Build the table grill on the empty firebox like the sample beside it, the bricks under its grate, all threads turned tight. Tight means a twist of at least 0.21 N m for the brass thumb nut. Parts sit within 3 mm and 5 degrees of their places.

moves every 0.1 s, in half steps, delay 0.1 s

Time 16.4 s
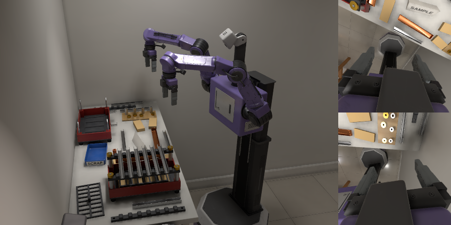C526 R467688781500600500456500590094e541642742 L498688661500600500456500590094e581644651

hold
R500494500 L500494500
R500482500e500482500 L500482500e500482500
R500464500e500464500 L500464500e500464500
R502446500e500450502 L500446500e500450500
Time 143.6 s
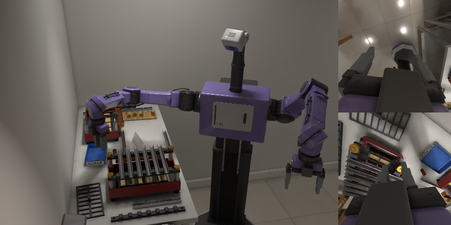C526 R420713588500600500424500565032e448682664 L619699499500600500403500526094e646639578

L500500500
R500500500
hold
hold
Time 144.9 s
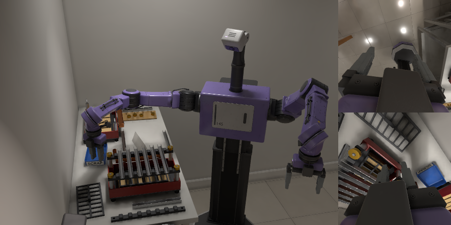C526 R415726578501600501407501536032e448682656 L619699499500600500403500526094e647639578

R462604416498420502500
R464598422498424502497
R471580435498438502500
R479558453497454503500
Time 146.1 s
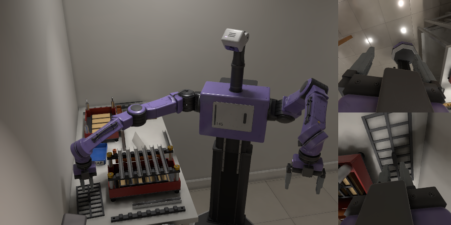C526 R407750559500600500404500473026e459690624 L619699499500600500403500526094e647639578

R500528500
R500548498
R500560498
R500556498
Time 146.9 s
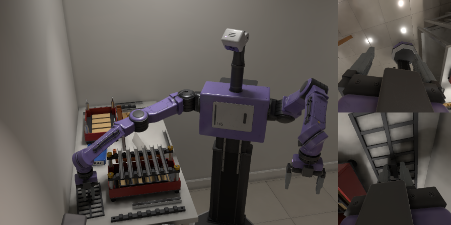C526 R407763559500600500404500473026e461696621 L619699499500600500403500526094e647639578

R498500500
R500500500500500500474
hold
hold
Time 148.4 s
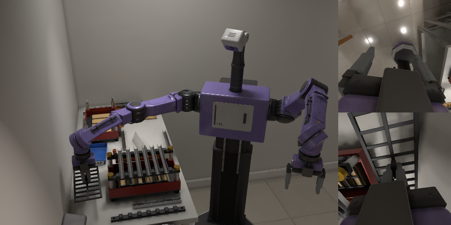C526 R406736560500600501404500473012e457685627 L619699499500600500403500526094e647639578

R488432620498502500500
R487460638
R488482646500502498500
R488490646
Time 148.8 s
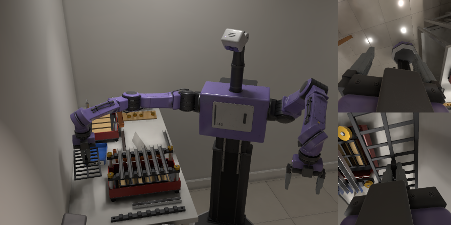C526 R404722579499600500404499474012e449681649 L619699499500600500403500526094e647639578

R490492644502502498500
R488492644500502500500
R488492646500502500500
R488492646500502500500e524530605
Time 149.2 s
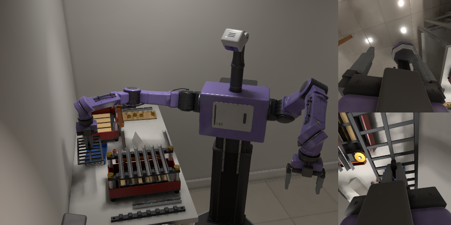C526 R402721605499600500403499474012e449686673 L619699499500600500403500526094e647639578

R488494646e528524596
R488492644500502500500
R486492647
R488490644500502500500
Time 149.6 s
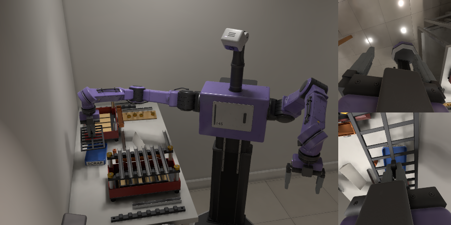C526 R399721632499600500403499475012e454691691 L619699499500600500403500526094e647639578

R486492647
R488494644500502500500e541508562
R488494646500504500500e543490562
R488492646e542484556
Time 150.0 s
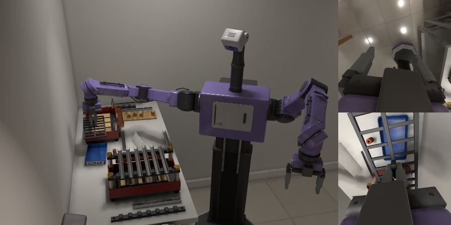C526 R397721658499600500403499476012e461695704 L619699499500600500403500526094e647639578

R488490646e540484548
R488490644e533488538
R488492644502502500500e529484530
R487494642e521490520
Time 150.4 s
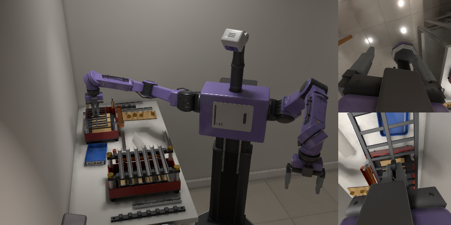C526 R394720684500600500403499477012e469693713 L619699499500600500403500526094e647639578

R487506640
R488524636500502502500
R491558615
R493584586
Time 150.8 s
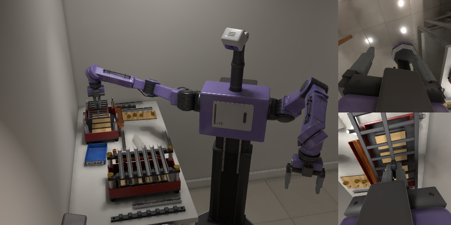C526 R391722710500600500402500478012e471693716 L619699499500600500403500526094e647638578

R497590550502502500500e503554493
R499572523
R501540504
hold
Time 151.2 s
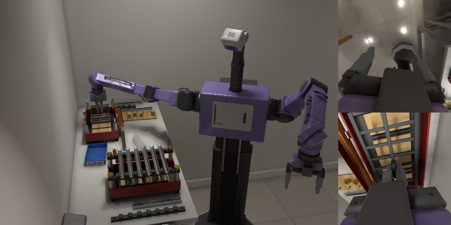C526 R390737723500600500402500480012e472702715 L619699499500600500403500526094e647639578

hold
hold
hold
hold
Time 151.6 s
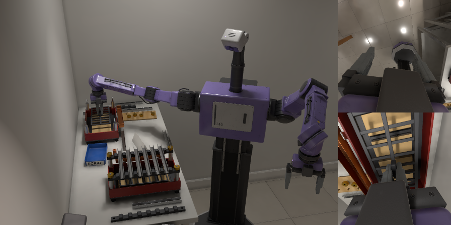C526 R390739722500600501402500480012e472703715 L619699499500600500403500526094e647639578

hold
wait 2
R503494497
hold
hold
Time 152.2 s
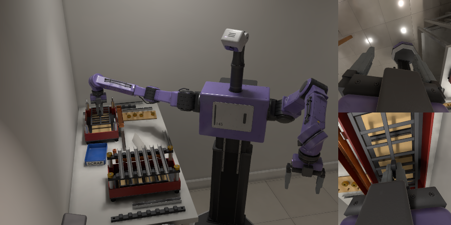C526 R390739722500600501402500479012e472703715 L619699499500600500403500526094e647639578

R502494500
hold
R502496500
R502516500
R502536502
R502546502
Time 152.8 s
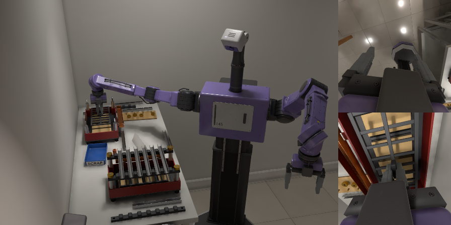C526 R390740722500600501402500479012e473704715 L619699499500600500403500526094e647639578

R502542500
R502528500
R502518500
R502510500
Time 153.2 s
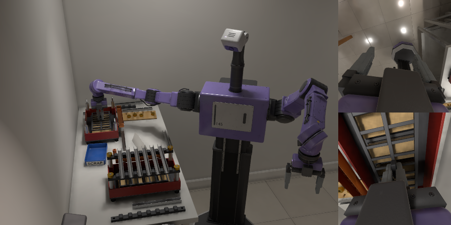C526 R390749722500600501402500479012e474707715 L619699499500600500403500526094e647639578

R502508500
R502504500
Re499508496
hold
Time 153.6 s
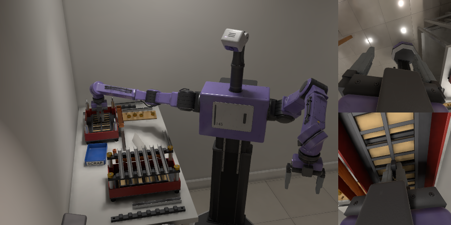C526 R390752722500600500402500480012e474708714 L619699499500600500403500526094e647639578

hold
hold
R502500500500500500512
hold
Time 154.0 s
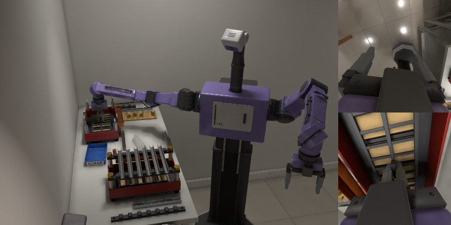C526 R390752722500600500402500479012e474709714 L619699499500600500403500526094e647639578

hold
hold
hold
hold
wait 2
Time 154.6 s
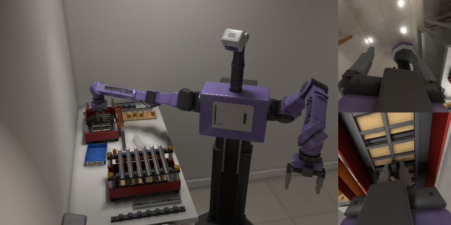C526 R391752722500600500402500479024e474709714 L619699499500600500403500526094e647639578

R500500502
hold
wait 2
R500470500
R502436498
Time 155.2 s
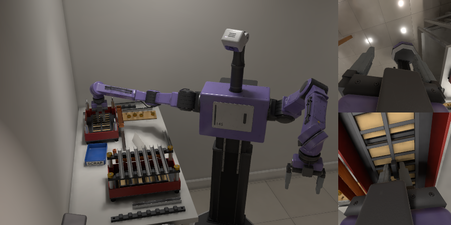C526 R391752722500600500402500479024e474709714 L619699499500600500403500526094e647639578

R506396482498496500500
R518380463498492500500e502452516
R533390429498484498500e515458521
R547418399498476498503
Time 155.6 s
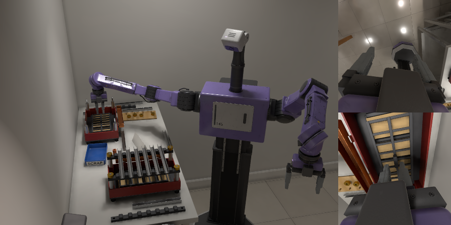C526 R392734718499600500403499477024e473702716 L619699499500600500403500526094e647639578

R555454374495470497500
R561478365493466497500
R564492360493466495500e515490513
R566498358493466495500e505494505
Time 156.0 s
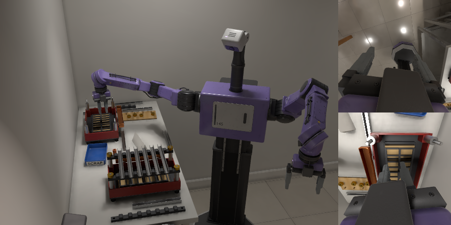C526 R402725696500600498409499459027e478697720 L619699499500600500403500526094e647639578

R566498358493466495500e493494495
R566498360495466495503e483494488
R566496360494466493500
R566496358494466493500
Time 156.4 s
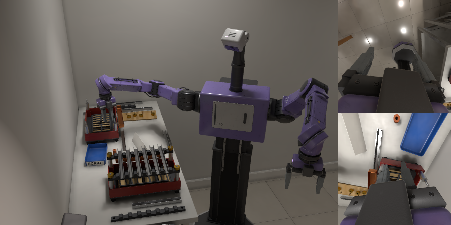C526 R414724671503600495420500441030e478696720 L619699499500600500403500526094e647638578

R566496358492466494500
R566496358495466495500
R566496360495466495500
R564496360495466495503
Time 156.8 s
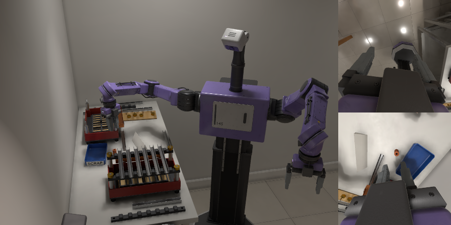C526 R425723645507600494434500425030e471693715 L619699499500600500403500526094e647638578

R566496360495466495500
R564496360495466495500
R566496360497466495500
R564496360497466495500
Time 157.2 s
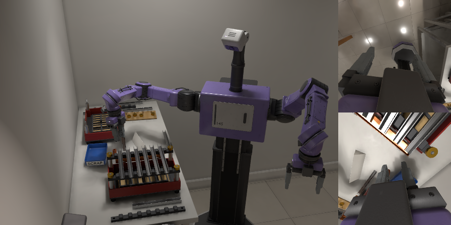C526 R437723620512599494452500412033e460690702 L619699499500600500403500526094e647638578

R566496360497466495500
R564494360495466495503
R566494360497466495500
R564494360497466495500
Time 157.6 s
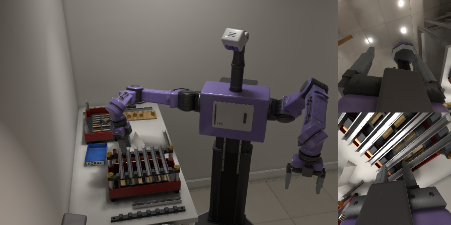C526 R449722595516599496472501404036e451687682 L619699499500600500403500526094e647638578

R566494360497468495500
R565496362497468495500
R565494362497466495500
R565496362497466495503e532490353
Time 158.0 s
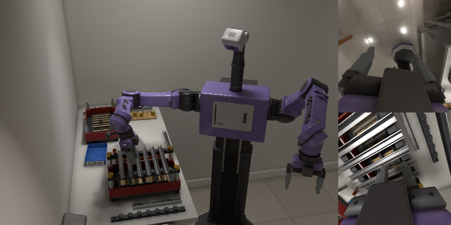C526 R460721570521598499492501400036e448684657 L619699499500600500403500526094e647638578

R565504362499466494500e547500356
R562522367499468494500
R552556386499472496500
R541586411497480497500
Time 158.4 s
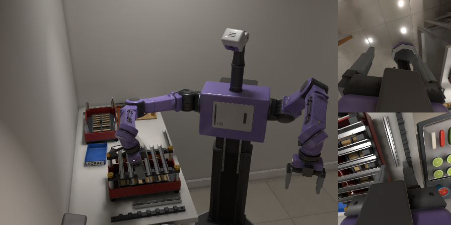C526 R472723546525597505513501401039e456683630 L619699499500600500403500526094e647638578

R524594445498488498500
R510580473
R500548492
hold
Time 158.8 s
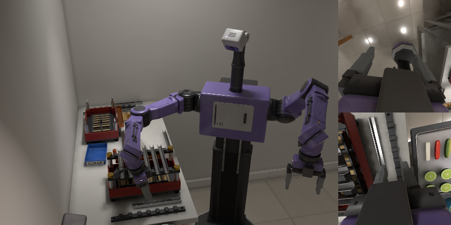C526 R476739537526596506521501402039e464688617 L619699499500600500403500526094e647638578

hold
hold
R500522498
R498548498e502528500
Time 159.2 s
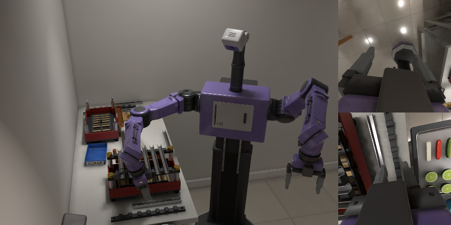C526 R476740536525597506521500402039e463689618 L619699499500600500403500526094e647638578

R498580498
R498594498
R500592498
R500578500
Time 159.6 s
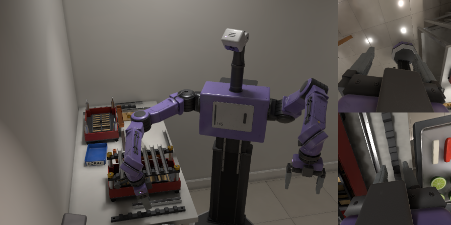C526 R476754536525597506521500402039e464695617 L619699499500600500403500526094e647639578

R500558500
R500542502
R500522500
hold
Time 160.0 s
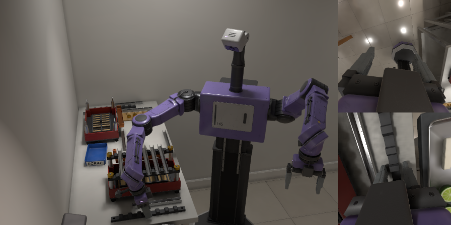C526 R476765536525597506521500402039e466699616 L619699499500600500403500526094e647639578

R500500500
hold
R500500500498500500461
R500500500
hold
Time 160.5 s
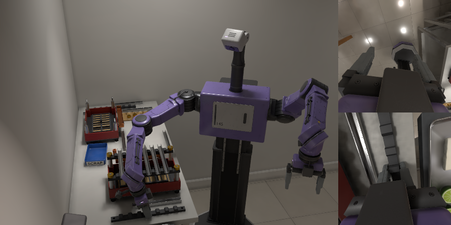C526 R476765536525597505521500402022e466700616 L619699499500600500403500526094e647639578

hold
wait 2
R500470500e496494501
R500436500500500500500e493480504
R500388500e488458503
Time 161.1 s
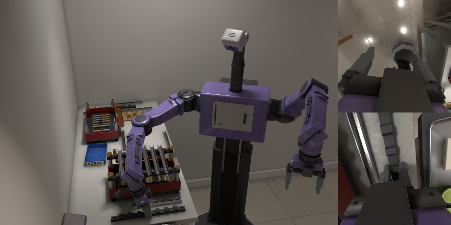C526 R476764536525597505521500402022e465700617 L619699499500600500403500526094e647639578

R502354502e490446502
R501338504500504500500
R499340506500510500500
R490358519500532500500
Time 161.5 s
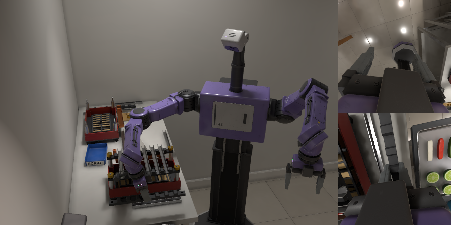C526 R476740537525597505519500402022e463691618 L619699499500600500403500526094e647639578

R479380534498556500500
R472414547498574498500e454468576
R467444555500582498500
R467472555500584498500
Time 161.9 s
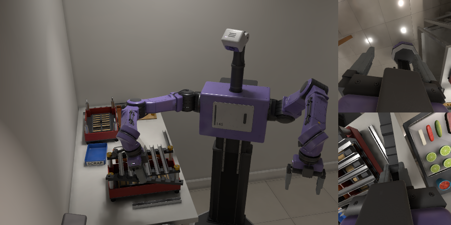C526 R472721542524597495484499401022e458681626 L619700499500600500403500526094e647639578

R465484553500584498500
R467492553500584498500
R465492553500584498500
R465494555500584500500
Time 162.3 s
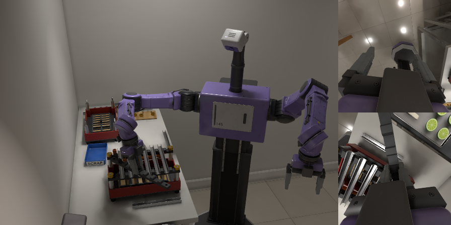C526 R466719552519597483434499425022e451680642 L619699499500600500403500526094e647639578

R464494558500582500500e486514573
R464496558500582498500
R463494556500582498500
R464496558500584500500
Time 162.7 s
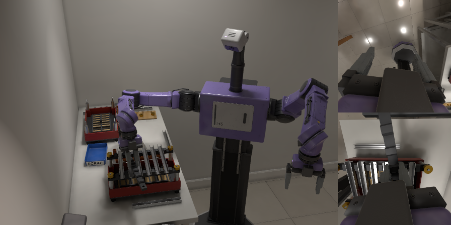C526 R459720562507597475405499469022e448682656 L619699499500600500403500526094e647638578

R464494559500584500500
R463494562500584500500
R461496564500582498500
R458496569500582500500
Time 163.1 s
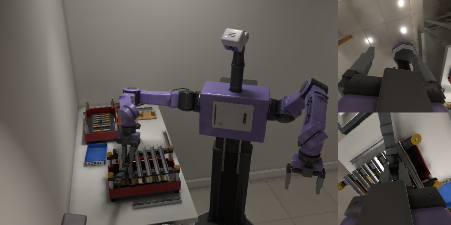C526 R452720573493597475403499524022e448684667 L619699499500600500403500526094e647638578

R457496571500582500500
R456496576500584500500
R459496573500578500500
R473494551500554500500
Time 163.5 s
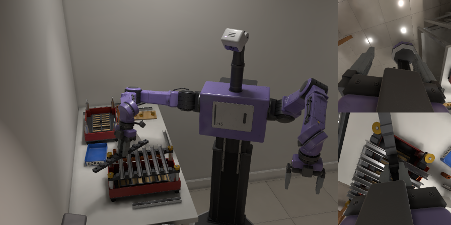C526 R443720586482597481429500570022e449687676 L619699499500600500403500526094e647638578

R487494524
hold
R502494500
hold
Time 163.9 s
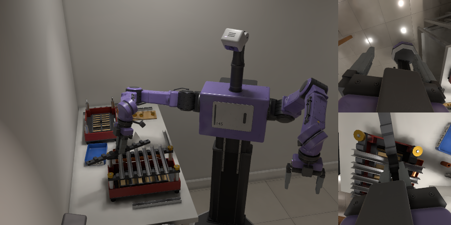C526 R440720590479597485442500581022e450688680 L619699499500600500403500526094e647638578

R499494506500504502500
R483494533498530502500
R467496563498560500500
R454496586498580500500
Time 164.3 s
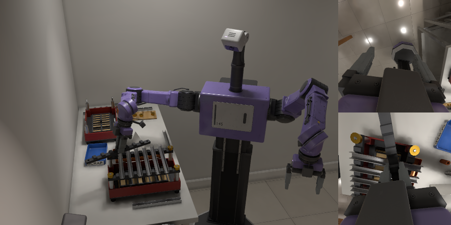C526 R439720593477596487451500587022e450689681 L619699499500600500403500526094e647638578

R448496596500584500500
R446496603500584500500
R445496607500584500500
R440496614500584500500
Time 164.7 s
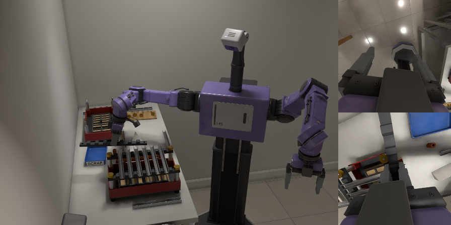C526 R429720610474597500502501600022e453691689 L619699499500600500403500526094e647638578

R436496623500584500500e527490557
R433496630500582500500e533474562
R430496635500578502500e537460561 Le500500500
R430494635500572502500e540454557
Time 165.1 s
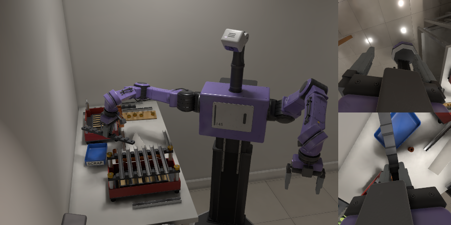C526 R417721632478597513552500585022e458691700 L619699499500600500403500526094e647639578

R430494635502566502500
R430494633502560502500
R430494633500554502500
R428496633500548502500
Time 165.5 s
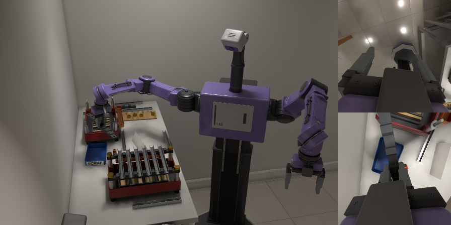C526 R404721657486597521582500557022e465684708 L619699499500600500403500526094e647639578

R430496633500542500500
R429496631502534500500e498512498
R429496631502530502500
R429498631502524502500
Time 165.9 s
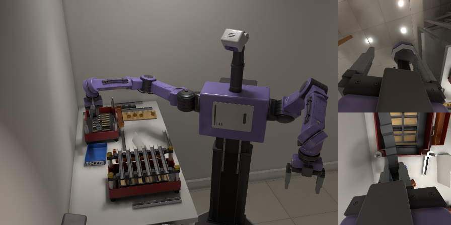C526 R391722681492597523594500534022e467684711 L619699499500600500403500526094e647639578

R429498631500520502500
R429496629500514502500
R432494622502510502500
R445494601502506502500
